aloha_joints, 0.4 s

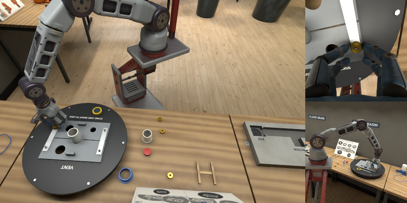R joints 79 61 80 -1 39 56, 305 -646 93, -1 0 -100, -70 -72 1, 33, tips 18 -24 147, 18 24 147, -18 24 147, -18 -24 147. Torso joints 564. Base. Camera 968 -509 836, -55 36 -75, 52 85 3
[1.377, 1.072, 1.394, -0.013, 0.673, 0.977, 0.26, 0.018, -0.024, 0.147, 0.018, 0.024, 0.147, -0.018, 0.024, 0.147, -0.018, -0.024, 0.147, 0.564, 0.000, 0.000, 0.000]

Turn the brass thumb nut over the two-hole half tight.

[1.388, 1.101, 1.323, -0.012, 0.719, -0.030, 0.26, 0.018, -0.024, 0.147, 0.018, 0.024, 0.147, -0.018, 0.023, 0.147, -0.018, -0.023, 0.147, 0.564, 0.000, 0.000, 0.000]
